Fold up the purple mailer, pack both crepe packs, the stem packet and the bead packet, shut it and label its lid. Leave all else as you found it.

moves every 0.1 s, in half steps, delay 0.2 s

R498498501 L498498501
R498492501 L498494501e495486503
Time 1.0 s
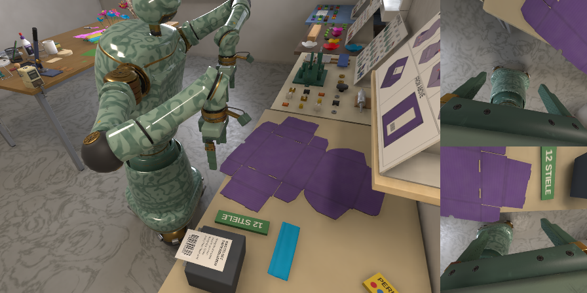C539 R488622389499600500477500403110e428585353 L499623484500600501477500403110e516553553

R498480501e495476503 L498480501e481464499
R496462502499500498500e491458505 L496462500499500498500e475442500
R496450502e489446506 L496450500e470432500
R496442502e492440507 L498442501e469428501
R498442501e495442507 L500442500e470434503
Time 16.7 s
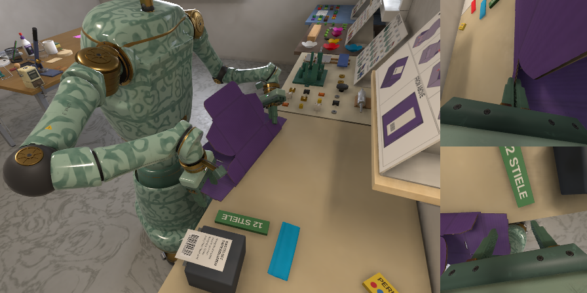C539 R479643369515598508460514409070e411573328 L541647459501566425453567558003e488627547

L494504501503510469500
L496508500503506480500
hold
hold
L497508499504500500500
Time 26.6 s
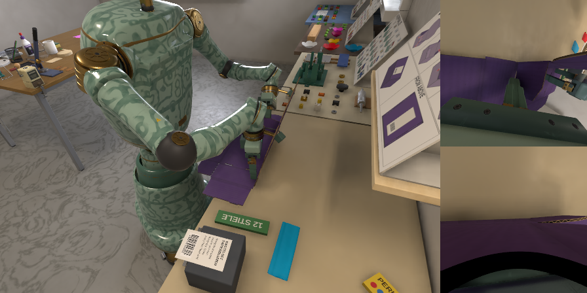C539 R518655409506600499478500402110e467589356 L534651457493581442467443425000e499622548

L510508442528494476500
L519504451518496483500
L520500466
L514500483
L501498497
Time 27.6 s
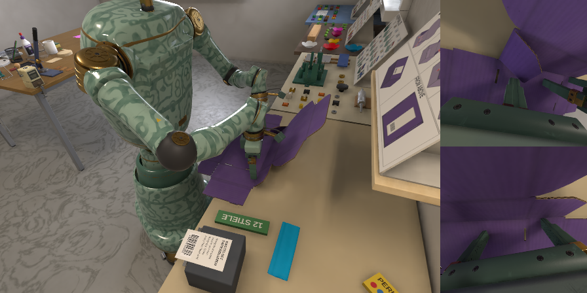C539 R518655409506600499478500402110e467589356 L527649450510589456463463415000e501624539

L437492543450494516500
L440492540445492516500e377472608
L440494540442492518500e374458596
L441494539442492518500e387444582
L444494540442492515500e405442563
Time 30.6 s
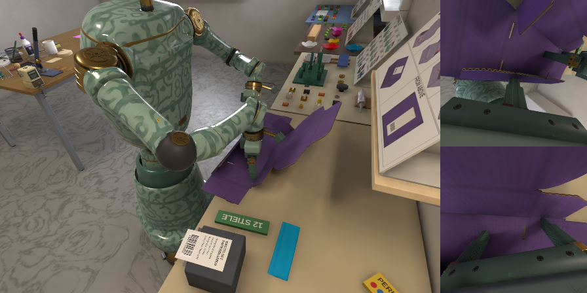C539 R518655409506600499477500403109e467589356 L519646460487584448466447422000e506610557

L482482510492500502500
L462476518486498503500
L444478523481498506500
L444490523480496502500
L459502518485492497500
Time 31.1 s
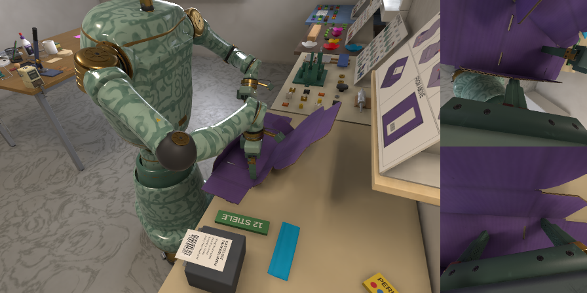C539 R518655409506600499477500403109e467589356 L511642464485579440468439427000e501606566

L476504511491494496500
hold
hold
hold
hold
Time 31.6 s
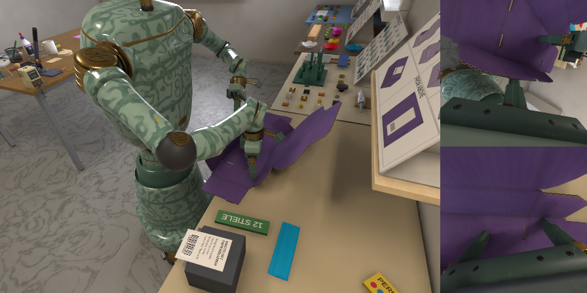C539 R518655409506600499477500403109e467589356 L505642466489574434470434431000e494604573

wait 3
L502504524505510504500
L504510550509520509500
L518526567514528513500e519454519
L532536571518532516500e523472504
L550524546510522510500e524494489
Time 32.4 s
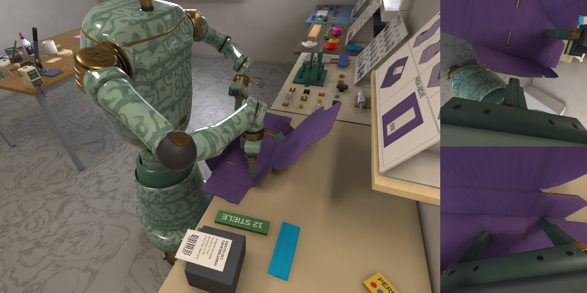C539 R518655409506600499477500403109e467589356 L507645476477577441464437431000e497596576

L562508514505508502500
L564502488511502494500
L560502472519500489500
L551504456525500487500
L538506445527500487500
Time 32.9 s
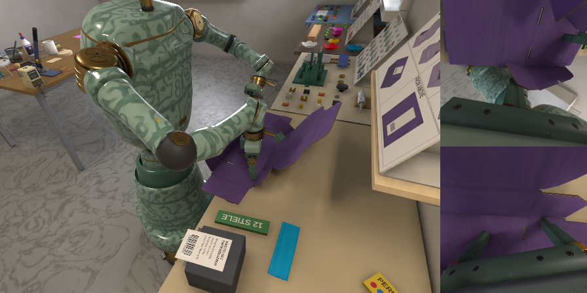C539 R518655409506600499477500403109e468589356 L523648478472585455457447427000e505598569

L521510438527502490500
L509510436526502493500
L492512439518502499500
L476514440509504504500
L458516452506504506500e505524450
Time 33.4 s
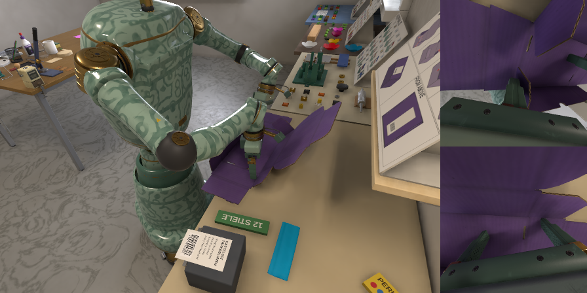C539 R518655409506600499477500403109e468589356 L527650463476594474453465419000e519605547

L447516465504502507500e494524464
L452510483
L464504497
L479500500
hold
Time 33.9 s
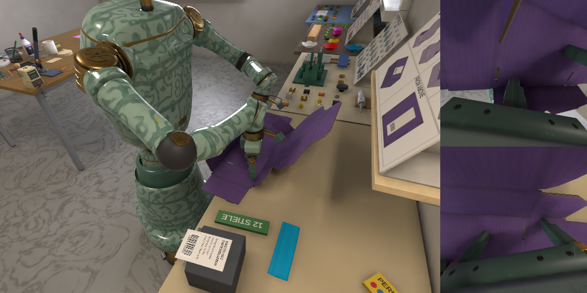C539 R518655409506600499477500403109e467589356 L515653456472593477453466419000e518610539

L511496496501502502500
L527490490502502499500
L543484479508498486500
R495514498 L554484470517496473540
R494492497 L557498462525496462500
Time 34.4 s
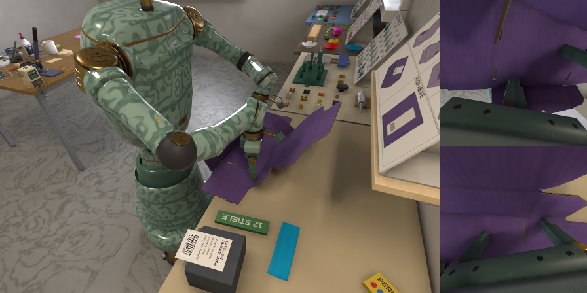C539 R518655409506600499477500403109e467589356 L520651454476595480452470418000e521608535

R485466490501498502460 L549512460527496458535e520492416
R459450463500500500460 L530522472520496469500
R431452435504502498460 L512528489509498484500
R419468423519506494460 L504526498503500494500
R428478418535510490460 L500518500
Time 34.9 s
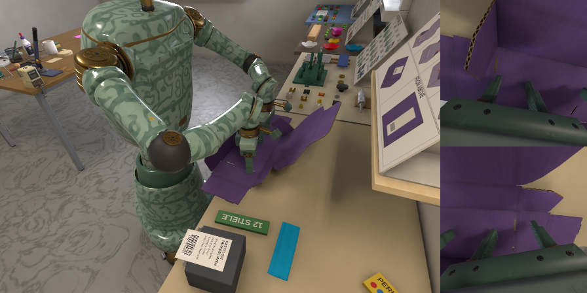C539 R510647401506600500477501403059e460584346 L530655446503600497450499413050e525606519

R471486409543512488469
R525490404545514487500
R570494414546516484500
R595496432546516484500
R609510475548516483500 L501518502
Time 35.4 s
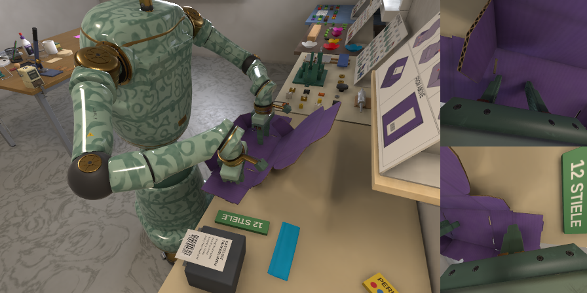C539 R508642379519591536468540414000e431583332 L530655446504600498450500413050e525606519

R608522519548516483500
R585526543540514485500
R556522545528510489500
R528514530515506494500
L500518500
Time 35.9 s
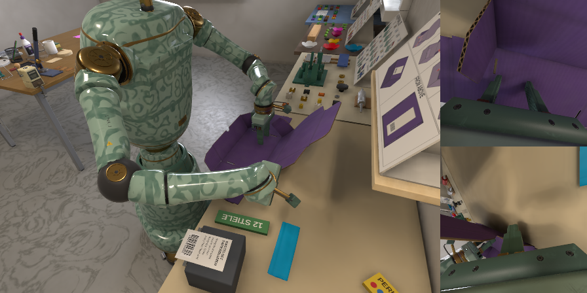C539 R531647381536568563466573440000e441596341 L530655446504600498450500413050e525606519

R502502504500500500500
hold
R501502502
R497504504
R489508506500498500500
